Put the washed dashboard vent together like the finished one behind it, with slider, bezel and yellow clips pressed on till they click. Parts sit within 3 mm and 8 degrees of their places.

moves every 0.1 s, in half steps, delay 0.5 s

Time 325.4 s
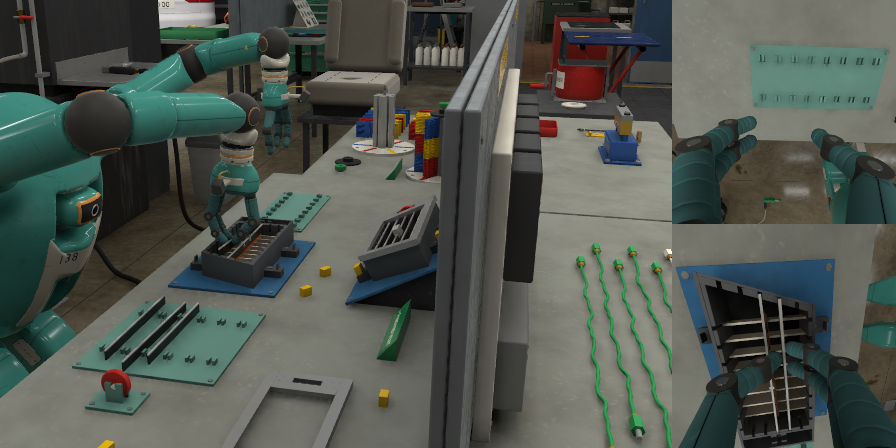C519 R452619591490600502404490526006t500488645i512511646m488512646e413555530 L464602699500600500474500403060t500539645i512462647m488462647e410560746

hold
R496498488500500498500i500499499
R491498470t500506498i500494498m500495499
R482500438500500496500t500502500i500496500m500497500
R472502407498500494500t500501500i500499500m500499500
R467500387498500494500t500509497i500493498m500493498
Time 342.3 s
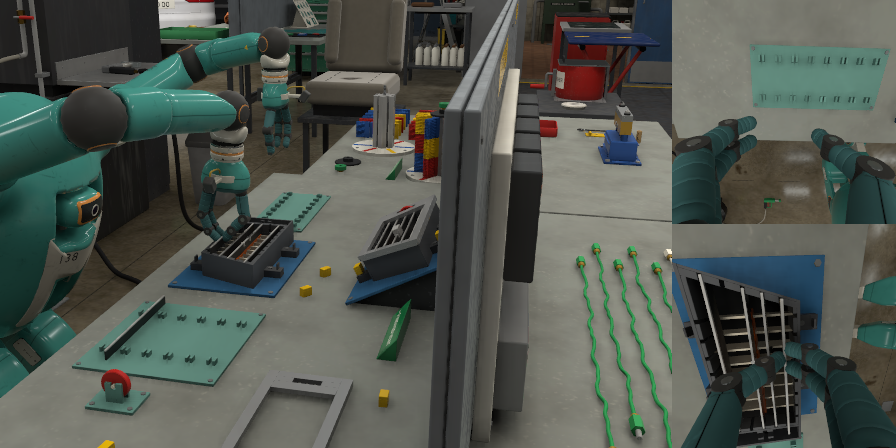C519 R448619593492600503403492524000t500494645i512508646m488508646e412553529 L464602699500600500474500403060t500539645i512462647m488462647e410560746

R500496500t500492500i500506500m500506500
R498490494m500505500
R492484480
R479486447500500498500
R468494413
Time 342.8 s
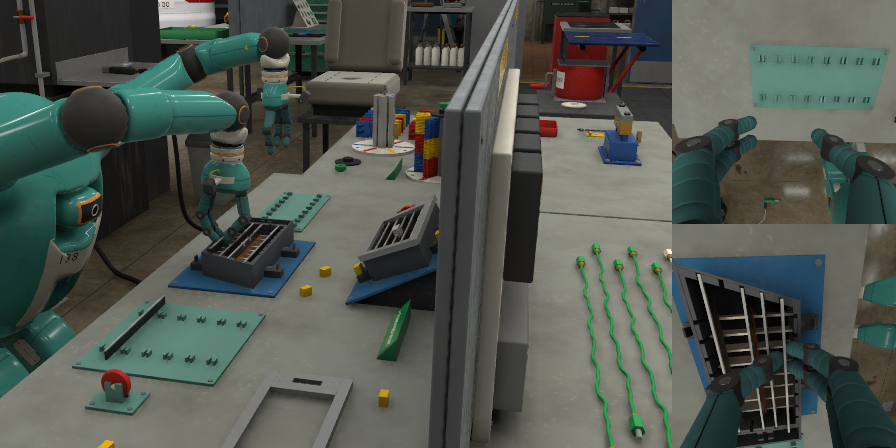C519 R448620593492600503403492524003t500491645i512511646m488511646e412553529 L464602699500600500474500403060t500539645i512462647m488462647e410560746

R459498389e430500412
R455500381e416498412
R455498379498498500500
R455498379
R455500379498500500500
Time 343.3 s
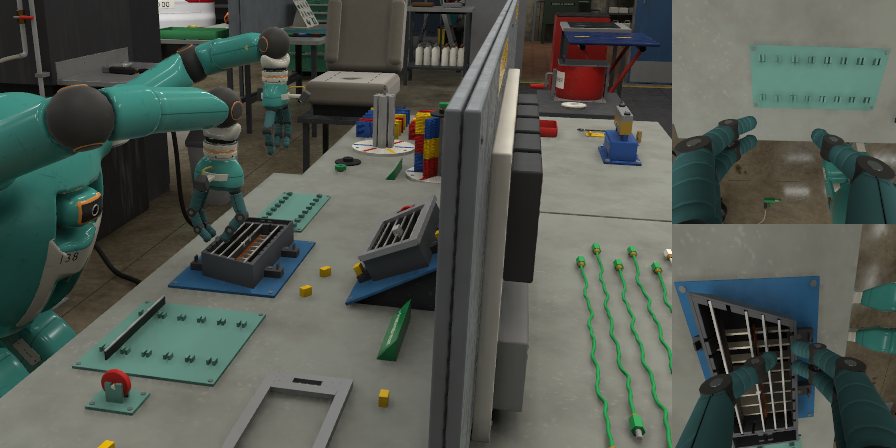C519 R444617582493600503403493524015t500484646i512516647m488516646e405552519 L464602699500600500474500403060t500539645i512462647m488462647e410560746

R455502379500500498500
R455502379
R457506381
R461522393498500500500
R468536411
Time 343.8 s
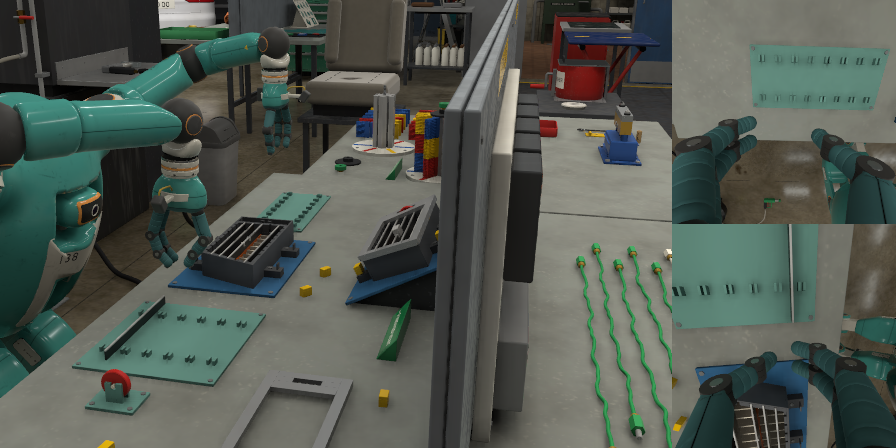C519 R432617548494600502403494524015t500484646i512516647m488516646e380554497 L464602699500600500474500403060t500539645i512462647m488462647e410560746

R481538448
R492532480498500498500
R498518496
hold
hold
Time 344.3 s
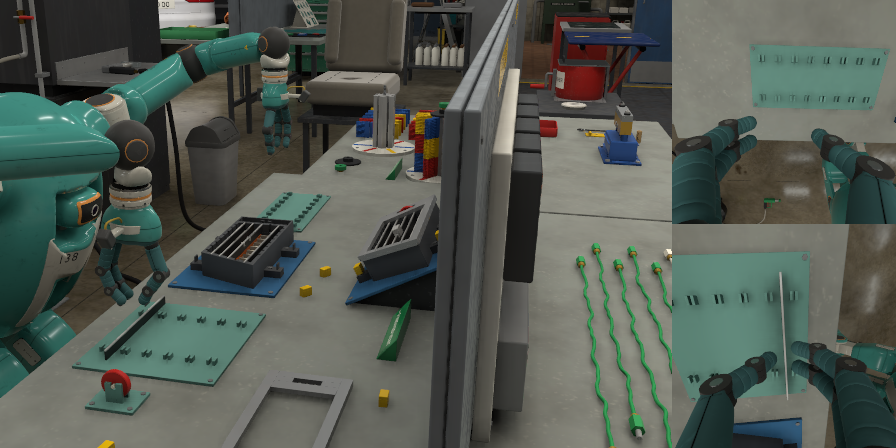C519 R421621518495600502403495524015t500484646i512516647m488516646e355560487 L464602699500600500474500403060t500539645i512462647m488462647e410560746

R500512500t500505500i500496500m500496500
R500526498502500502500i500495500
R500522498t500506500i500495500m500495500
R500512500t500506500i500495500m500495500
Rt500505500i500495500m500495500
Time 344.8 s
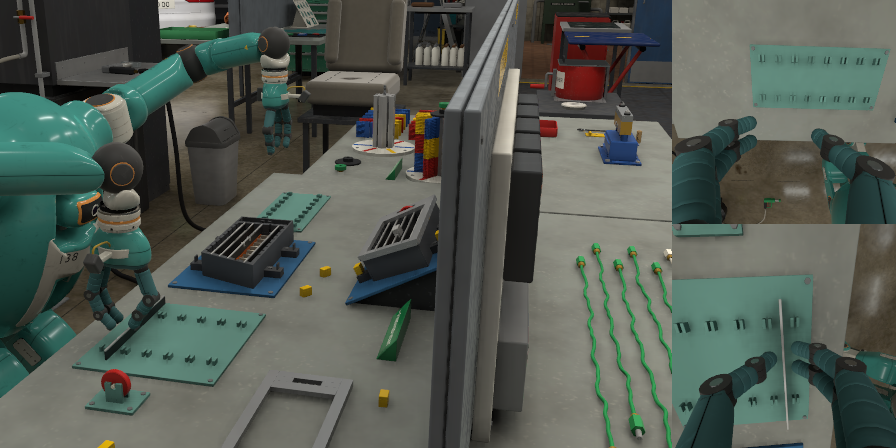C519 R420626515496600501403496524015t500484646i512516647m488516646e353561487 L464602699500600500474500403060t500539645i512462647m488462647e410560746

Rt500505500i500495500m500495500
Rt500501500i500499500m500499500
Rt500510495i500493497m500493497
Rt500520489i500485493m500486493
R502498500t500526483i500480489m500480489
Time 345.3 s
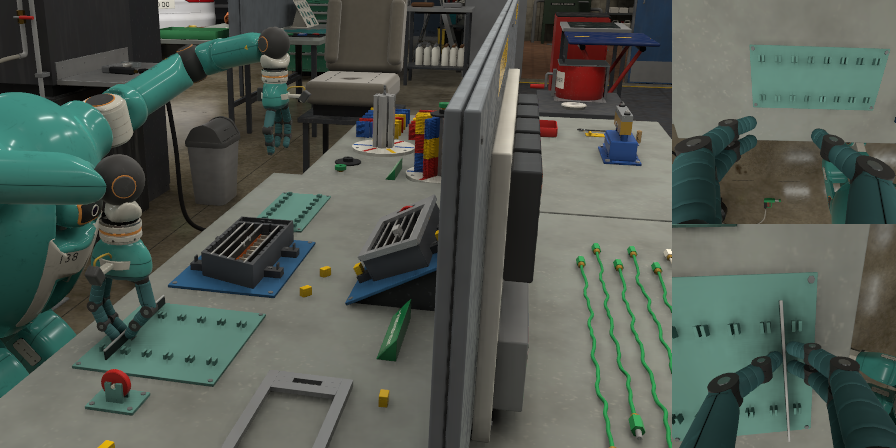C519 R420630515495600502403495524001t500491646i512510647m488510647e354562487 L464602699500600500474500403060t500539645i512462647m488462647e410560746

R502486500t500524485m500481490
R502470502t500524485i500480489m500480490e500488504
R510444518i500480490
R521424539
R536438563500500502500
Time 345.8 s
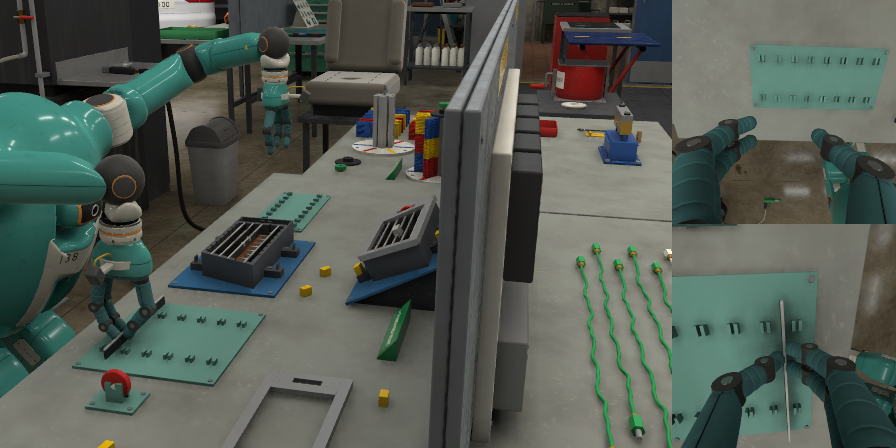C519 R420630515495600502403495524000t500494645i512508647m488508646e354562487 L464602699500600500474500403060t500539645i512462647m488462647e410560746

R550464583
R556484595500500502500
R556496597500500502500e595480542
R556500597500502502500e593478550
R556500597
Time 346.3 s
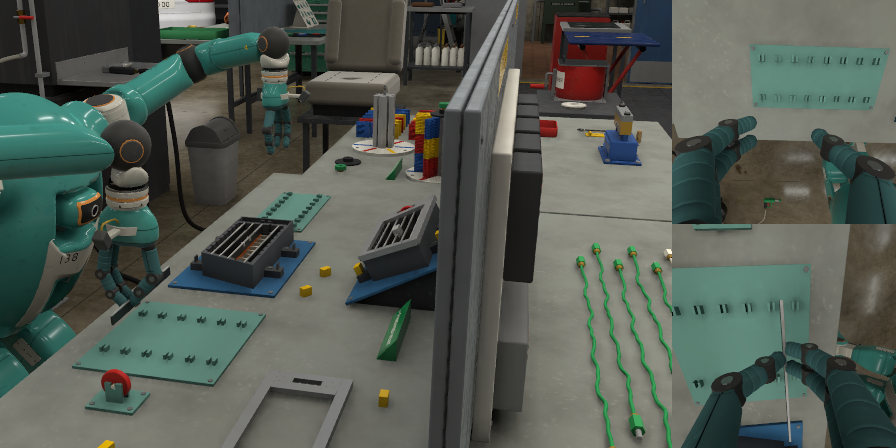C519 R425615523495600502403495523000t500494645i512508646m488508646e361558489 L464602699500600500474500403060t500539645i512462647m488462647e410561745

R556500595502500500500
R556500595
R556500597500500502500
R556502597
R556506595e564498582
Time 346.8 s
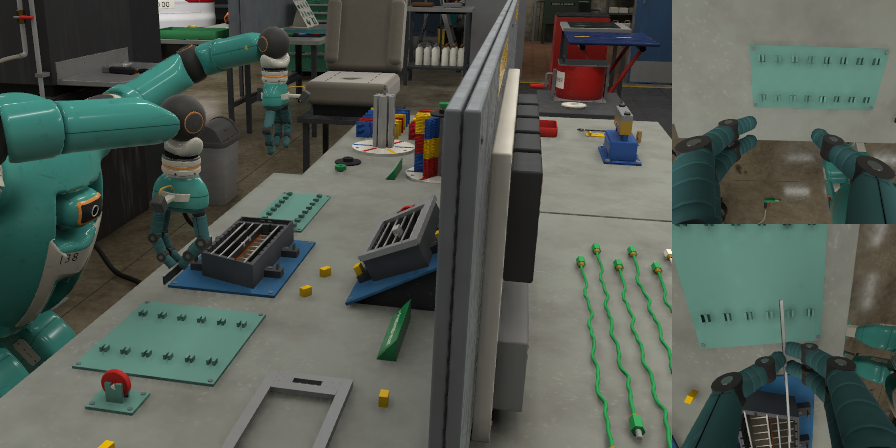C519 R440613550493600502403493524000t500494645i512508646m488508646e386553501 L464602699500600500474500403060t500539645i512462647m488462647e410560745

R552510587502500500500
R535514559
R515518526
R506512508
hold
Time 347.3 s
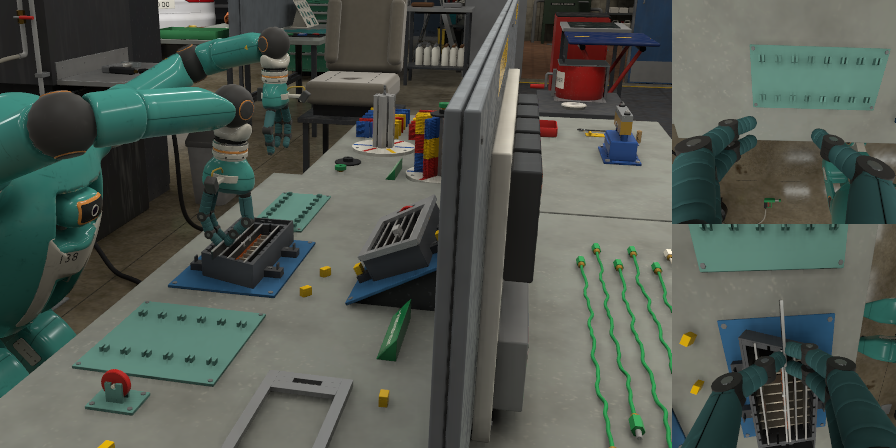C519 R455614577491600503403491524000t500494645i512508646m488508646e407553523 L464602699500600500474500403060t500539645i512462647m488462647e410560745

hold
R500500500
hold
hold
R502502500504502500500
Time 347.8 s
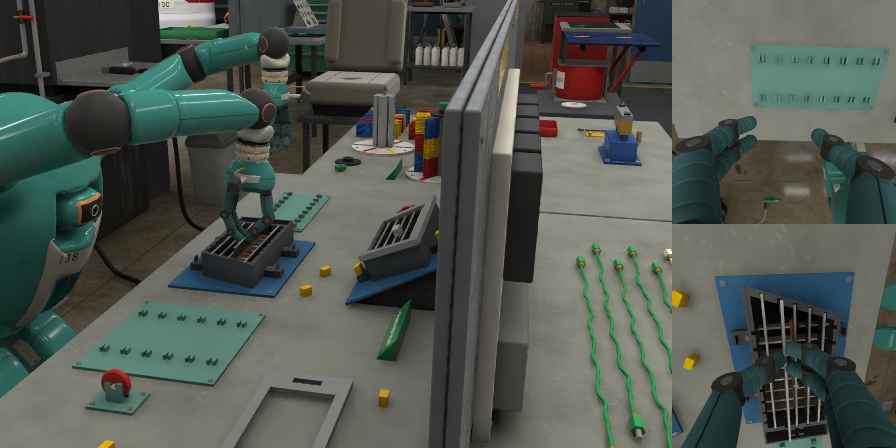C519 R460617586491600503403490524000t500494645i512508646m488508646e413555530 L464602699500600500474500403060t500539645i512462647m488462647e410560745

R504502500508502500500
R502502498
R500502498
R500506500
R500508500
R498506498500500502500
R498504496
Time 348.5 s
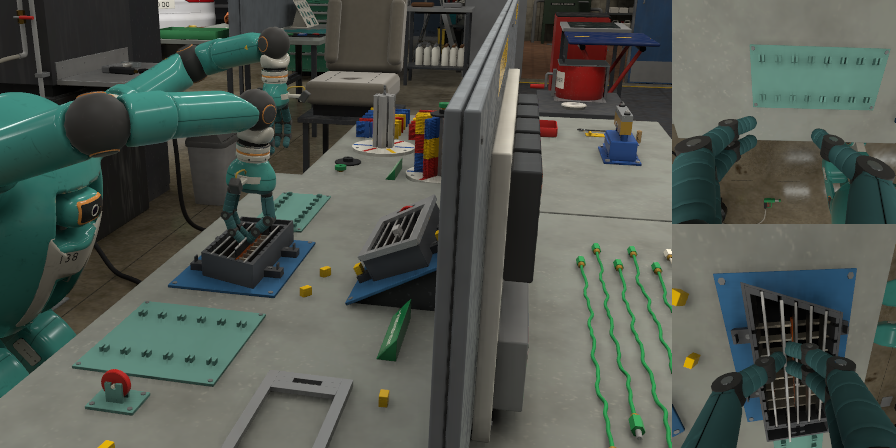C519 R460617586491599507404490524000t500494645i512508646m488508646e412556529 L464602699500600500474500403060t500539645i512462647m488462647e410560746

R500504498498500500500
R500504502496500500500
R500502504496500502500
hold
hold
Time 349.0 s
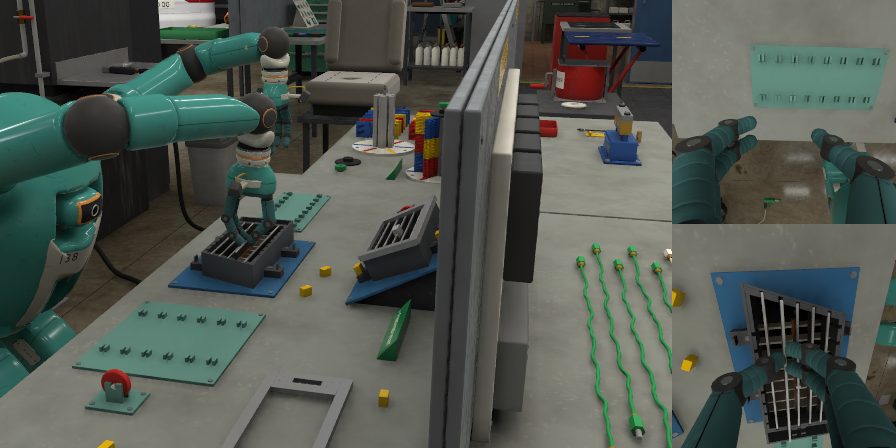C519 R460619585490599507404489524000t500494645i512508646m488508646e413556529 L464602699500600500474500403060t500539645i512462647m488462647e410560746

hold
Rt500512494i500489495m500489495
R500502500t500501500i500499500m500499500
Rt500499500i500501500m500501500
Rt500498500i500503500m500503500
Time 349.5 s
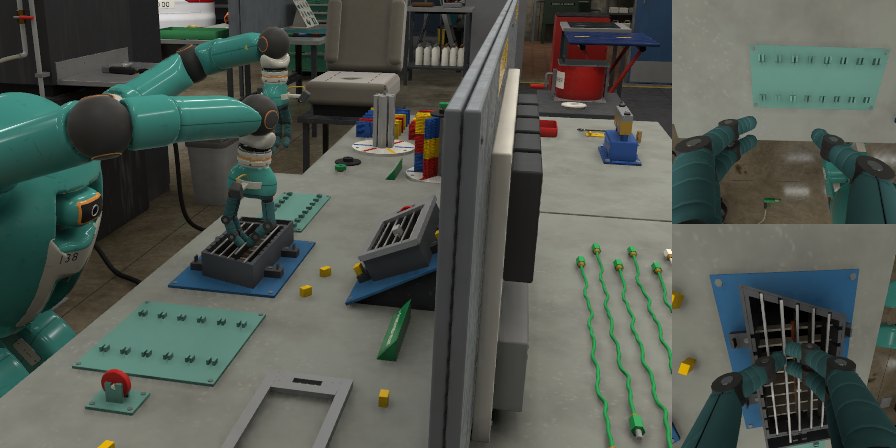C519 R460620585489599505404489525000t500494645i512508646m488508646e413556530 L464602699500600500474500403060t500539645i512462647m488462647e410560746

R500498500t500497499i500504499m500504499
R500496498500502500500t500491500i500508500m500508500
R498488492500512498500t500488500i500509500m500510500
R494484482500522498500m500507500
R483486448498534498500t500495500m500504500
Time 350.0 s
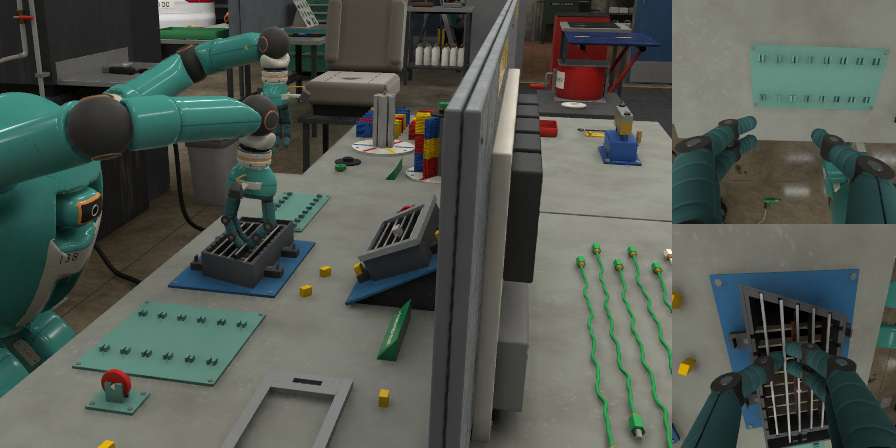C519 R460620585489599505404489525001t500492646i512509647m488509647e413557530 L464602699500600500474500403060t500539645i512462647m488462647e410560746

R470494411498542500500
R463498385498544500500
R461500377498544500500e420492416
R461500375498544498500e416494424
R461498375498544498500e410502428
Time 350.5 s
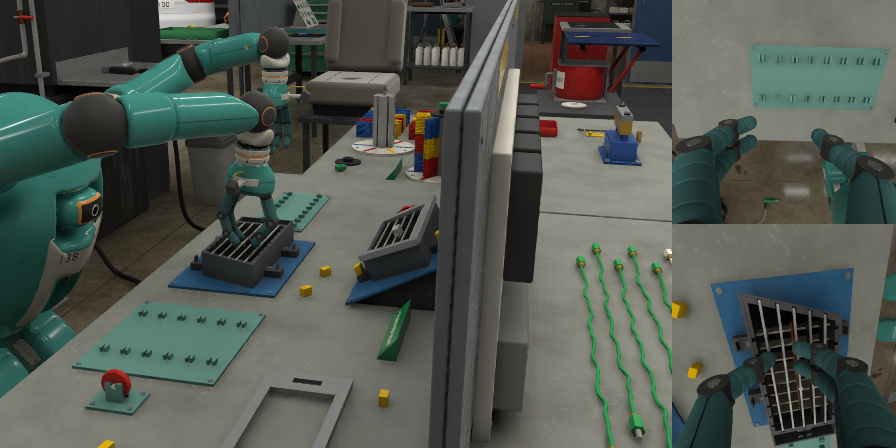C519 R459617582491599506407490536022t500480645i512519647m488519646e409554525 L464602699500600500474500403060t500539645i512462647m488462647e410560746

R459500375498544500500e415508440
R459500375498544502500e417508450
R461500375498544500500
R463498375496544500500
R461500375496544500500
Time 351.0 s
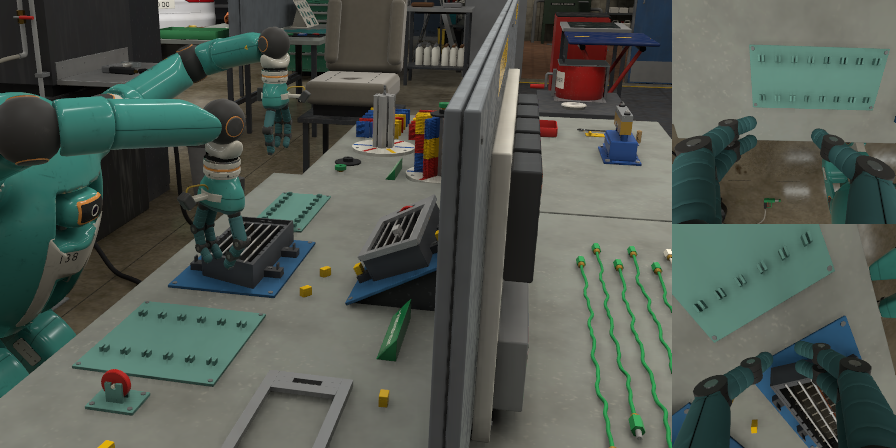C519 R449617550496600507430492571023t500479645i512520647m488520646e388553502 L464602699500600500474500403060t500539645i512462647m488462647e410560746

R461500375498544500500
R461502375498544502500
R463502377496544502500
R465506383496544500500
R468510399496544500500
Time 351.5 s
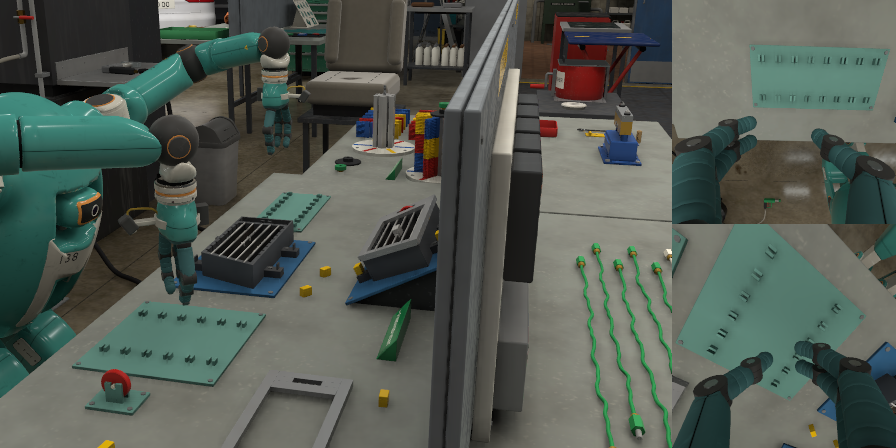C519 R439616515499600507466493594023t500479645i512520647m488520646e366557490 L464602699500600500474500403060t500539645i512462647m488462647e410560746

R480516433496538502500
R493518468498528502500
R498512490498514500500
hold
hold
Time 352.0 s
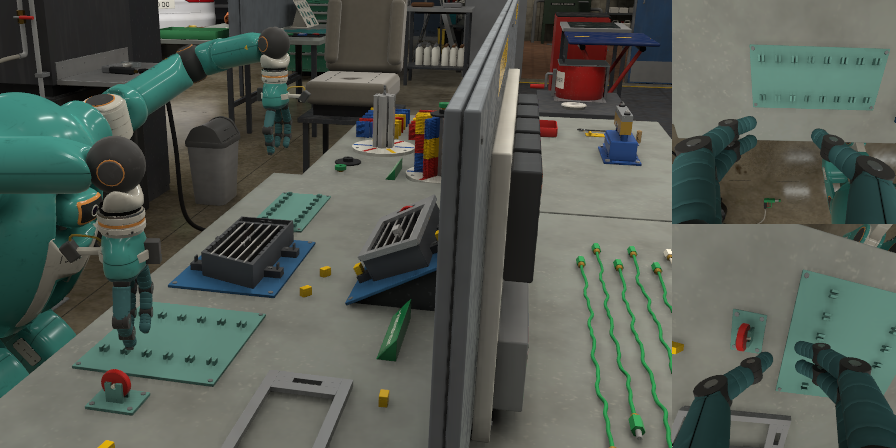C519 R428618479501600505512495599023t500479645i512520647m488520646e353561487 L464602699500600500474500403060t500539645i512462647m488462647e410560746

R500500500500500500500
R502502500t500504500i500496500m500497500
R502514498t500505500i500495500m500496500
R502524496500500498500t500505500i500495500m500496500e500494502
R502520496t500505500i500495500m500496500e498494502
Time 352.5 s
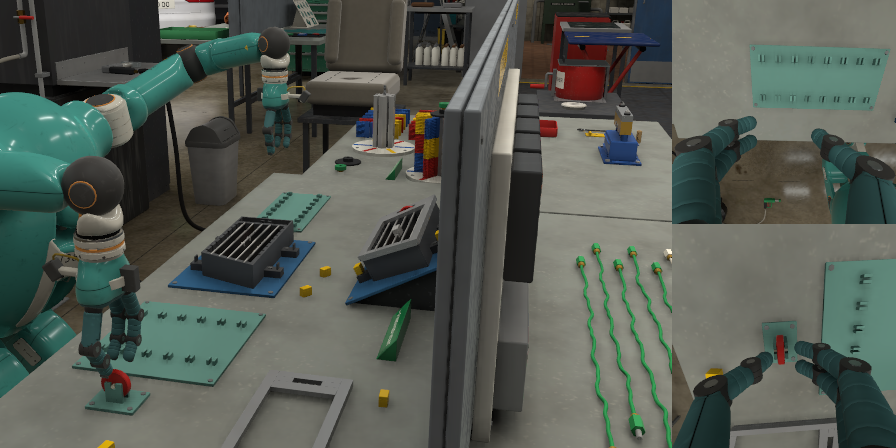C519 R427620475501600503524497597023t500479645i512520647m488520646e353561487 L464602699500600500474500403060t500539645i512462647m488462647e410560746

R502510498t500505500i500495500m500496500
Rt500505500i500495500m500496500
Rt500505500i500495500m500496500
Rt500501500i500499500m500496500
Rt500500499m500496500
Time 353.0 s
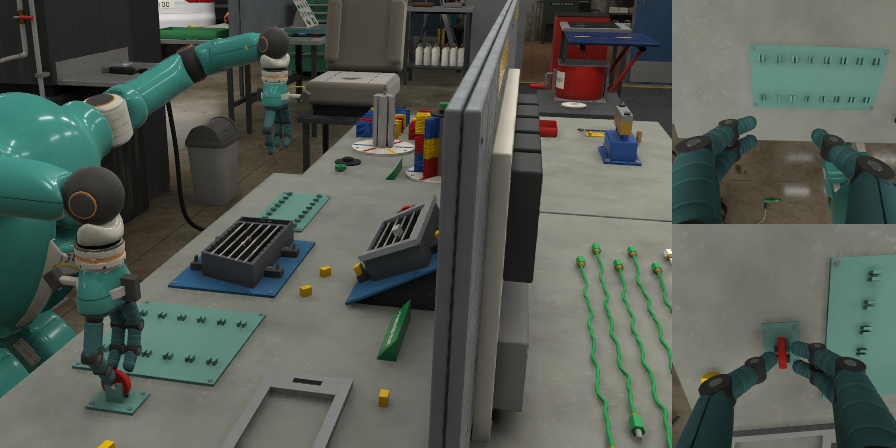C519 R427624474502600503525496597013t500485645i512514647m488516646e353561487 L464602699500600500474500403060t500539645i512462647m488462647e410560745

Rt500506498i500495498m500497499
R500500500t500517493i500487495m500491496
R500488500t500525487i500480491m500484492
R500470502t500526485i500479490m500481491
R504446516i500478489m500481490
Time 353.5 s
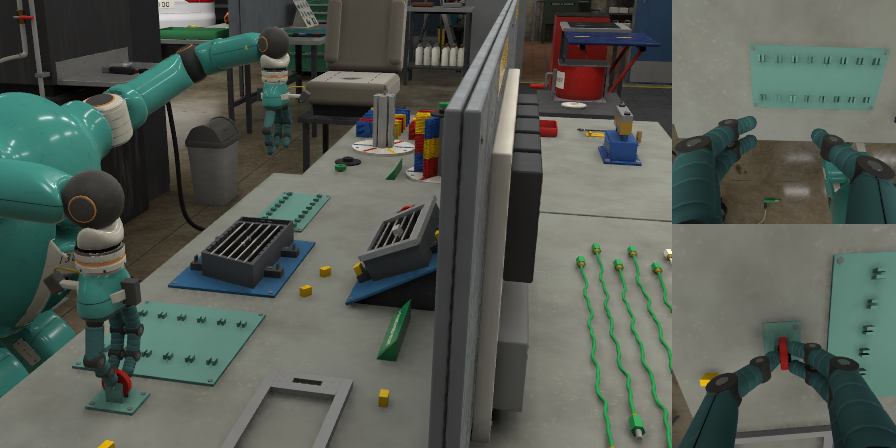C519 R427624474502600503525496597007t500487646i512511647m488511647e353561487 L464602699500600500474500403060t500539645i512462647m488462647e410560746

R509432536
R520448573t500524486
R527478603
R531494619
R531500621502500500500
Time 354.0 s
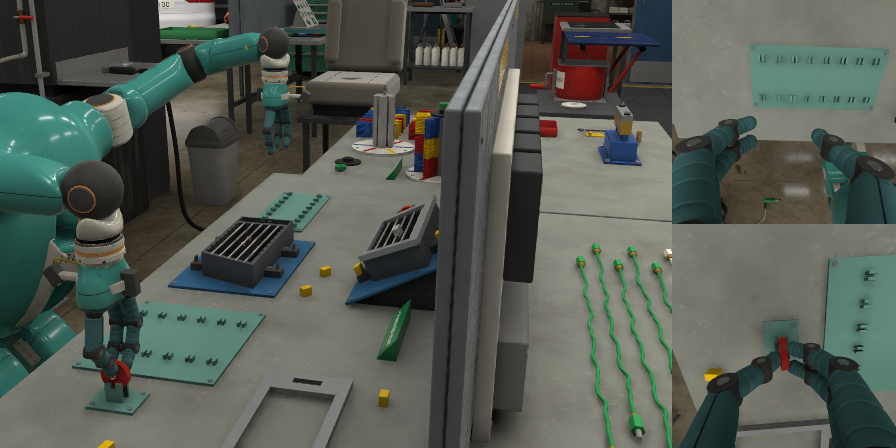C519 R427618475502600503525496597003t500491645i512510647m488511646e353560487 L464602699500600500474500403060t500539645i512462647m488462647e410560745

R531500621e546482515
R529500619e552480519
R531500617e557480523
R531502619
R531500619504500500500
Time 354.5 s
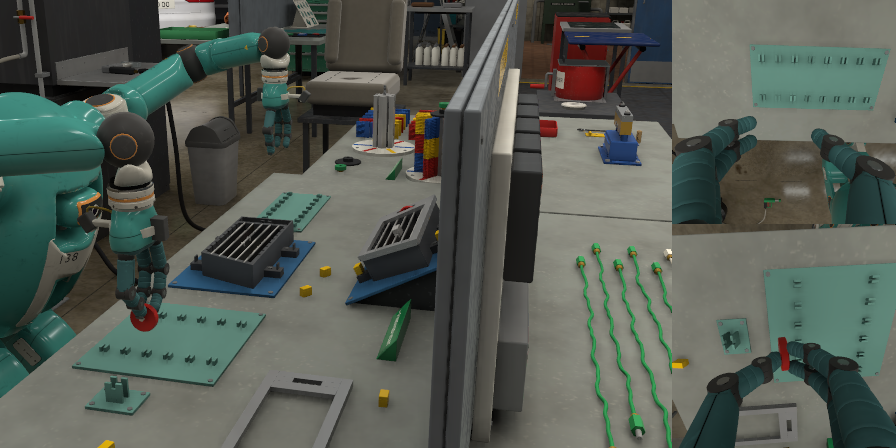C519 R435611506502600504524496597003t500491645i512510647m488511646e360557489 L464602699500600500474500403060t500539645i512462647m488462647e410560746

R531500619
R531500617e573478550
R531500617
R531500619
R531500619
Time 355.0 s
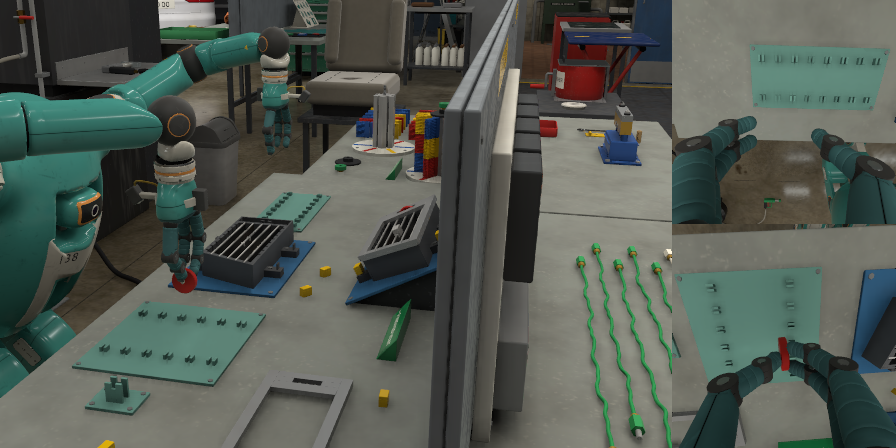C519 R443611535502600505524495597003t500491645i512510647m488511646e376552496 L464602699500600500474500403060t500539645i512462647m488462647e410560745

R533500617502500498500
R533500619
R531500619e560492589
R531500619e554494595
R533500619e548500599
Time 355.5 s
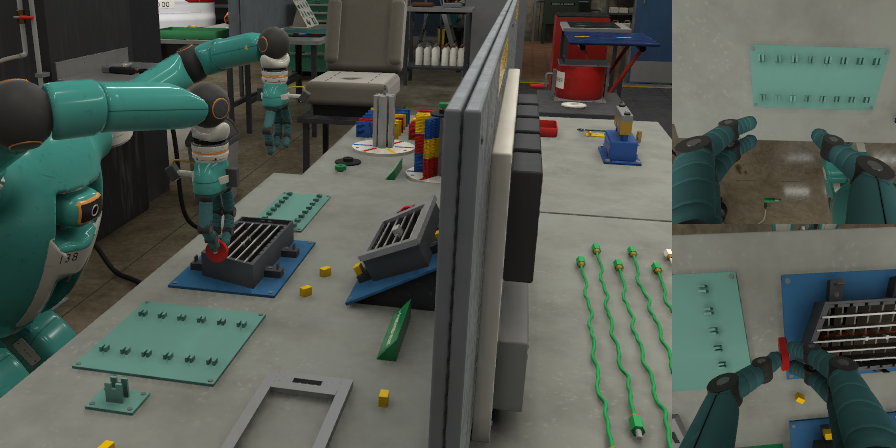C519 R451611568501600506524494597003t500491645i512510647m488511646e397547513 L464602699500600500474500403060t500539645i512462647m488462647e410560745

R533500617502500498500
R529500613
R526502601
R518506568502500500500
R511508534
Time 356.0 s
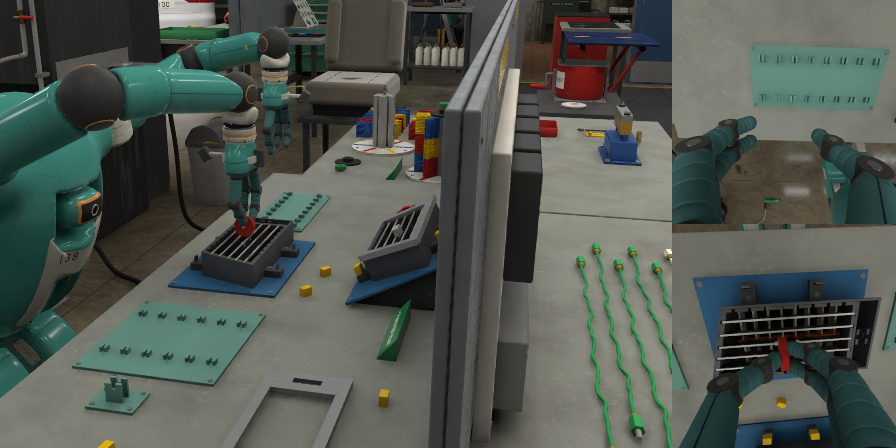C519 R459611602502600506524493597003t500491645i512510647m488511646e413546539 L464602699500600500474500403060t500539645i512462647m488462647e410560746

R504506512502500498500
R502504504t500523487m500480490
hold
R500500500
hold
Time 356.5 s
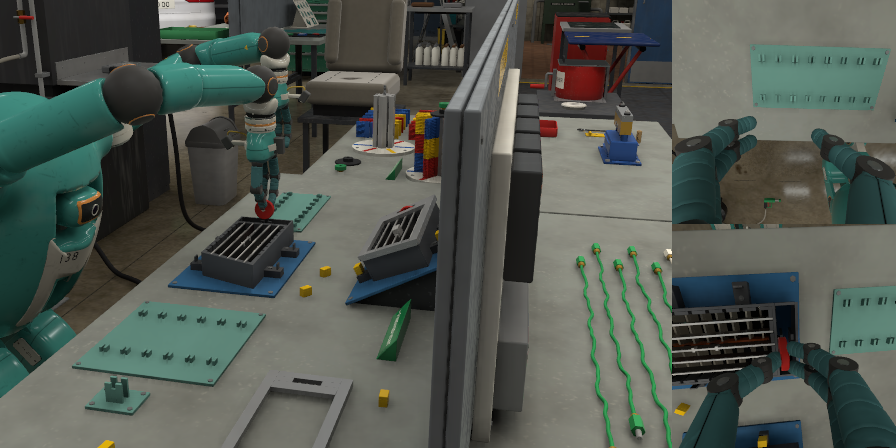C519 R465612624501600508525492597003t500491645i512510647m488511646e419550560 L464602699500600500474500403060t500539645i512462647m488462647e410560746

hold
R498508498506502498500
R498516498508504498500
R498512498506504498500
R498508500
R500512502
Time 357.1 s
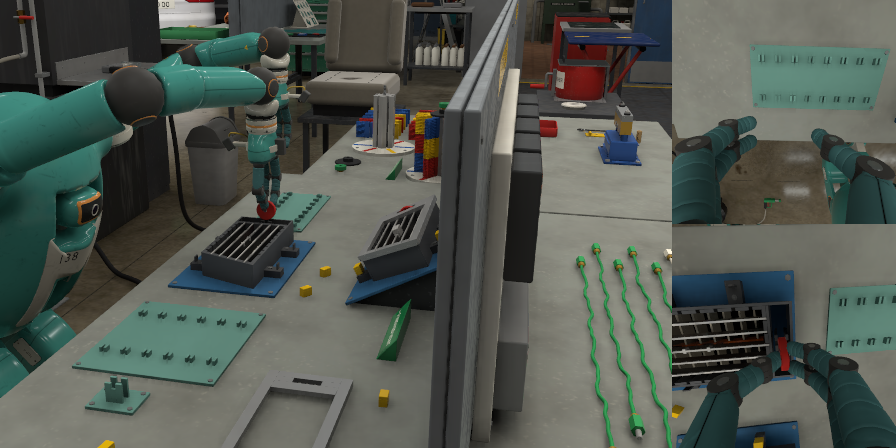C519 R465613624502600508524492597003t500491645i512510647m488511646e419550560 L464602699500600500474500403060t500539645i512462647m488462647e410560746

R500516500
R500516500
R500514500
R500508500
hold
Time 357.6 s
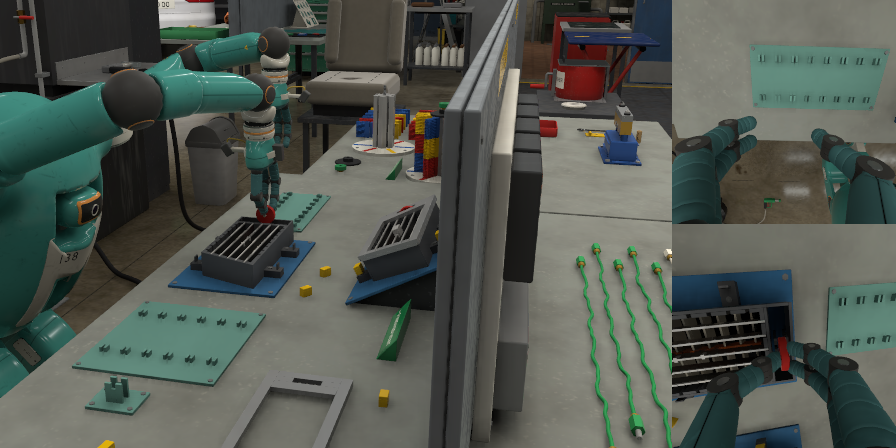C519 R465616624504599512526487596003t500491645i512510647m488511646e419551557 L464602699500600500474500403060t500539645i512462647m488462647e410560746

hold
R500502500t500512494i500488495m500489495
R500504500t500499500i500499500m500499500
Rt500499500i500501500m500501500
Rt500498500i500503500m500503500
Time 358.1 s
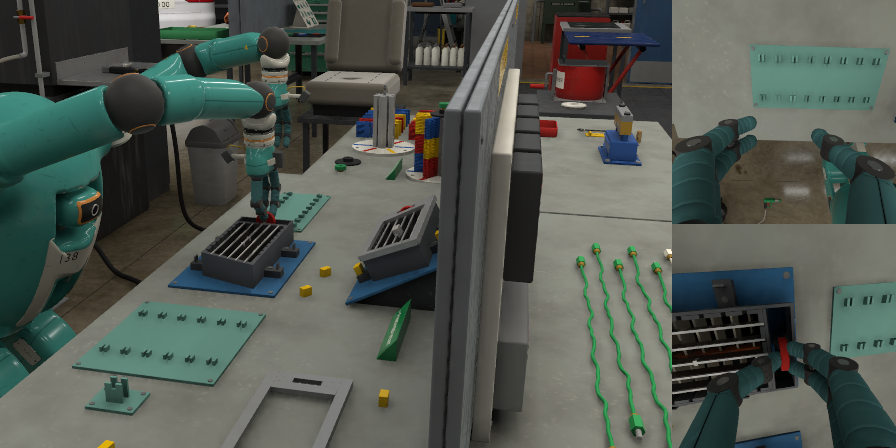C519 R465619624504599512526487596003t500491645i512510647m488511646e420552557 L464602699500600500474500403060t500539645i512462647m488462647e410560746

R502500500t500497500i500504500m500504500
R502496498500498500500t500492500i500509500m500508500
R500486494500486502500t500489500m500508500
R498478482500474502500t500490500m500505500
R497480448500462500500t500496500
R496486410500452500500
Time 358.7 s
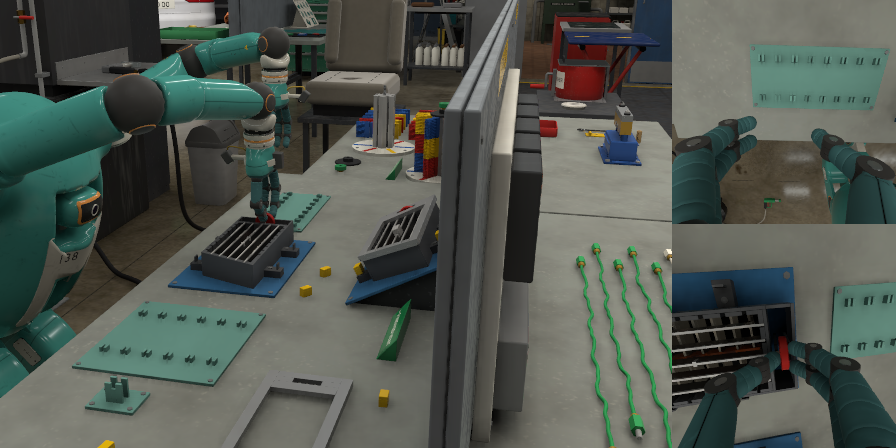C519 R465619624504599512527487596008t500488645i512513647m488514647e420553557 L464602699500600500474500403060t500539645i512462647m488462647e410560746

R495494382498450500500
R493498370498450500500
R493498368498450502500
R493498368498448502500
R493500368498448500500
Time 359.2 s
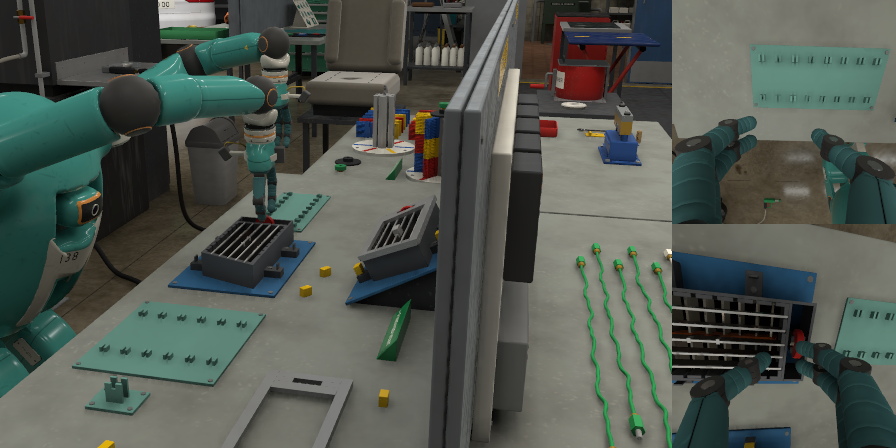C519 R464615613500599512499488599026t500477645i512521647m488520647e418553547 L464602699500600500474500403060t500539645i512462647m488462647e410560746

R493500368498448500500e458506433
R493500368500450500500
R493500368500450500500
R493500368498448500500
R495500368498448500500
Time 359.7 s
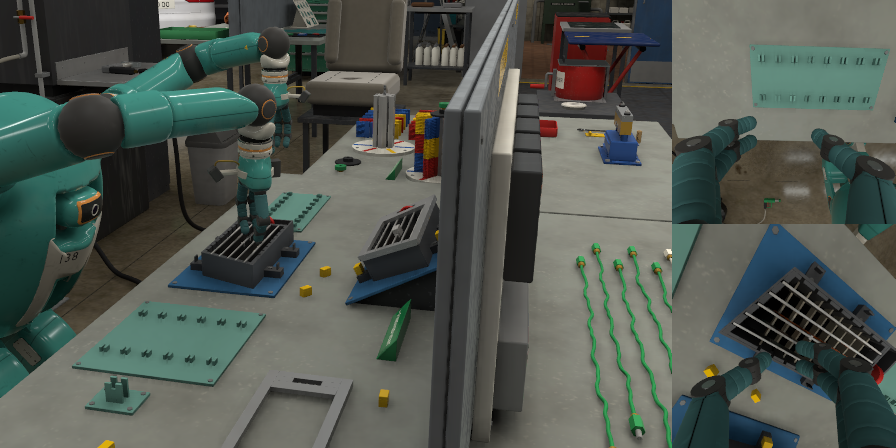C519 R463615577496599510453489588026t500478645i512521647m488520647e409556522 L464602699500600500474500403060t500539645i512462647m488462647e410560746

R495500368498448500500
R493500368498448498500
R493500368500448498500
R495500368500448498500e478504481
R495500368498448498500
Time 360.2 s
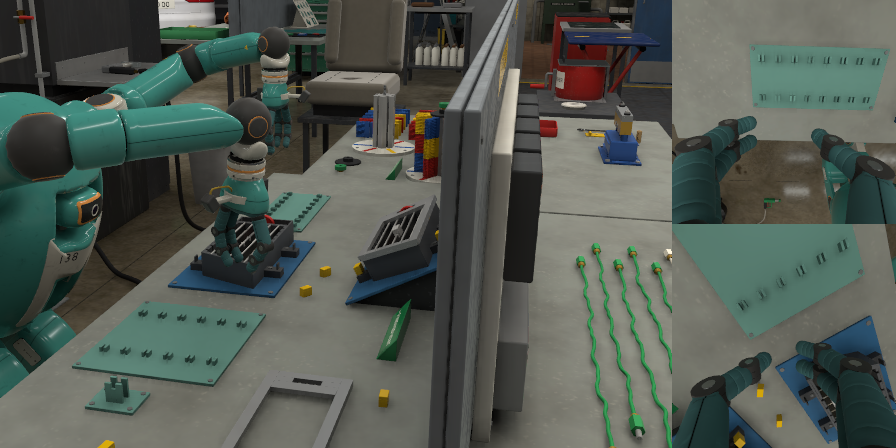C519 R461615540492600506418490557026t500478645i512521647m488520647e397560507 L464602699500600500474500403060t500539645i512462647m488462647e410560746

R495500370498448498500
R493508372498448498500
R495516384498450498500
R498526422500456500500
R499530462500466500500
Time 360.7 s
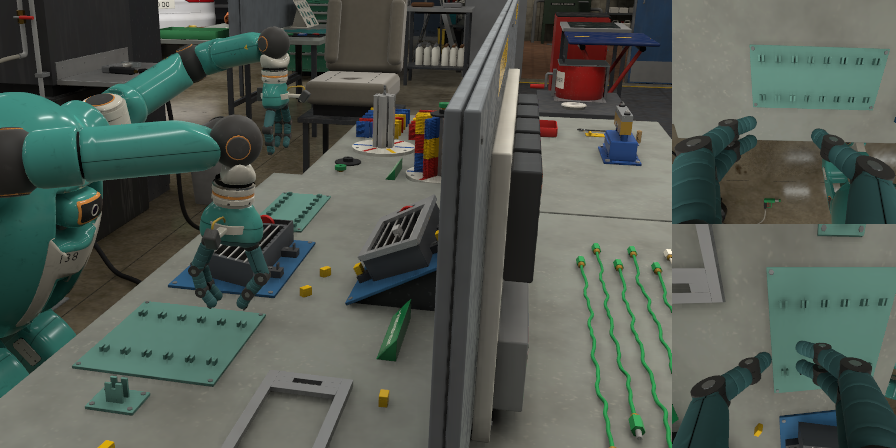C519 R460615503492600502401492512026t500478645i512521647m488520647e390562500 L464602699500600500474500403060t500539645i512462647m488462647e410560746

R502520488498480498500
R502506498
hold
hold
R500500500
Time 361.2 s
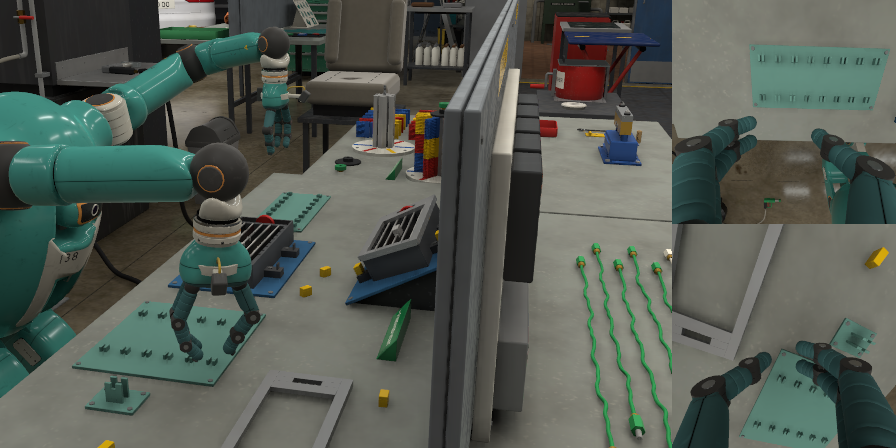C519 R459620478492600499405492471026t500478645i512521647m488520647e392567500 L464602699500600500474500403060t500539645i512462647m488462647e410560746

hold
B502498501
B504493503
B506488505
B508483506
B510478508
B512474510
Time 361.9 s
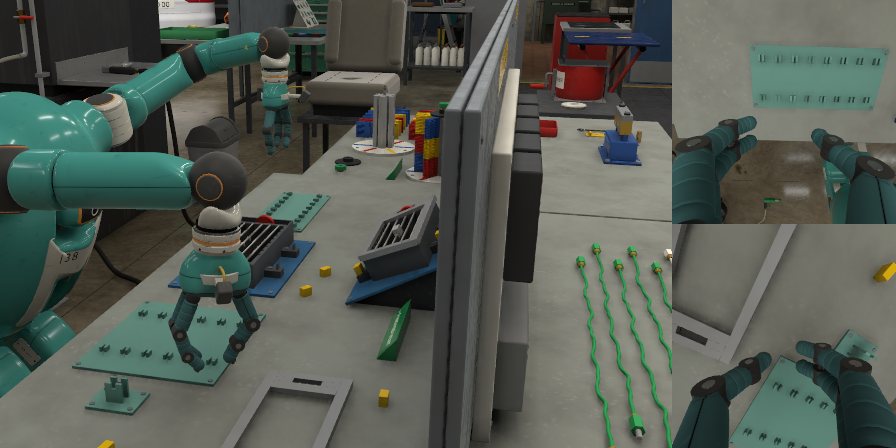C519 R459621477493600498405493468026t500478645i512521647m488520647e391568499 L464602699500600500474500403060t500539645i512462647m488462647e410560745

B514471511
B516469512
B517467514
B518465514
B518464514
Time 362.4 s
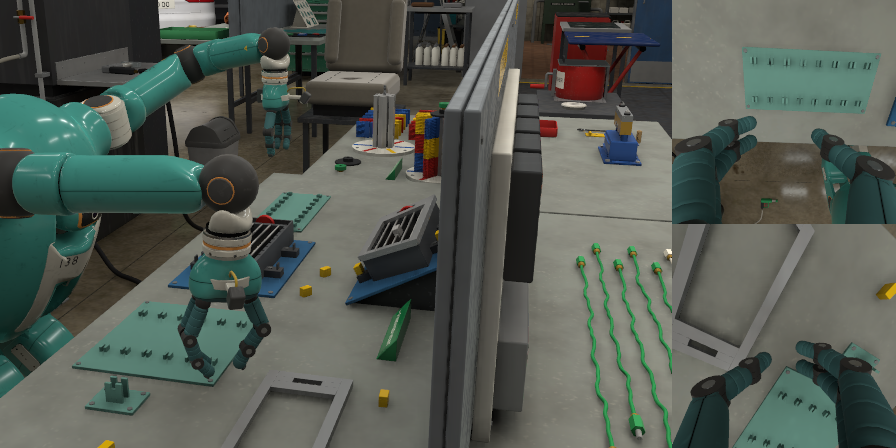C519 R464620471494600497406493466026t500478645i512521647m488520647e397568490 L465602693500600500477500403060t500539645i512462647m488462647e409560736

B518464514
B518464514
B517465514
B516468513
B515470512
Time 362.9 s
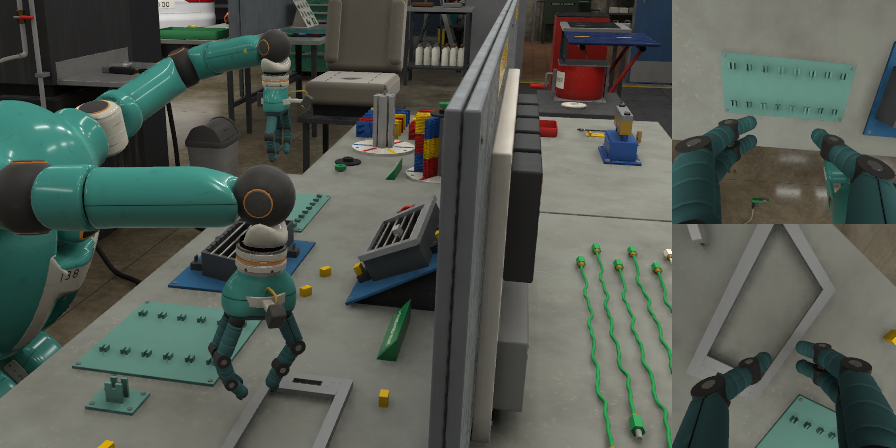C519 R477620458494600497408493461026t500478645i512521647m488520647e409568473 L466602680500600500482500402060t500539645i512462647m488462647e408560720

B513473510
B511477509
B509481508
B507485506
B505490504
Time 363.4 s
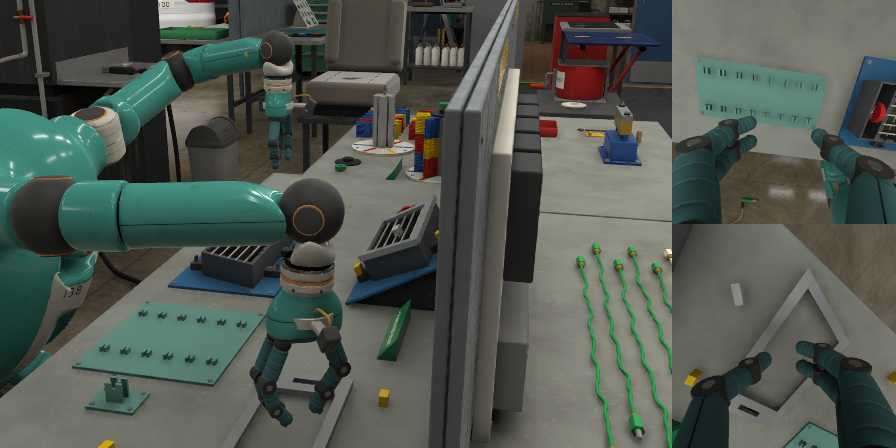C519 R491621445494600497410493457026t500478645i512521647m488520647e422568457 L468602665500600500487500401060t500539645i512462647m488462647e408560703

hold
hold
hold
hold
hold
